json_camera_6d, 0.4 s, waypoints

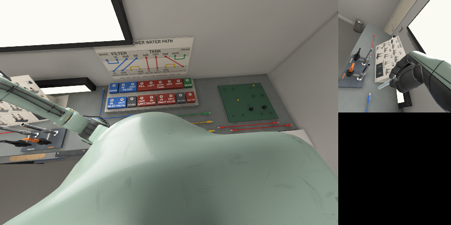R -637 -50 490, -6 34 94, -94 -35 7, 1, tips 19 46 148, 30 66 150, 8 66 150, -14 52 67. Base. Camera 1641, 0 -41 -91
{"arm": {"position": [-0.637, -0.050, 0.490], "rotation": [-0.349, 0.873, -0.341, -0.935, -0.348, 0.067], "gripper": 0.001, "thumb": [0.019, 0.046, 0.148], "index": [0.030, 0.066, 0.150], "middle": [0.008, 0.066, 0.150], "ring": [-0.014, 0.052, 0.067]}, "base": [0.000, 0.000, 0.000]}

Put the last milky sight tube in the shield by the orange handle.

{"arm": {"position": [-0.738, 0.006, 0.447], "rotation": [-0.163, 0.911, -0.379, -0.986, -0.160, 0.041], "gripper": 0.000, "thumb": [0.018, 0.055, 0.145], "index": [0.029, 0.062, 0.148], "middle": [0.008, 0.061, 0.148], "ring": [-0.014, 0.051, 0.068]}, "base": [0.000, 0.000, 0.000]}
